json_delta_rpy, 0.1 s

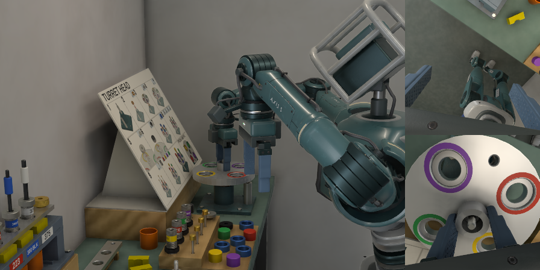R 455 -377 1114, 0 -1 -100, -54 84 -1, 40. L 280 319 1293, -1 0 -100, 34 -94 -1, 110. Base. Camera 152 1551 1670, 18 -96 -23, -98 -18 -1

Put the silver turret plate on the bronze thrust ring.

{"right": {"position": {"x": -0.3, "y": 0.0, "z": -3.6}, "grip": 0.28}}
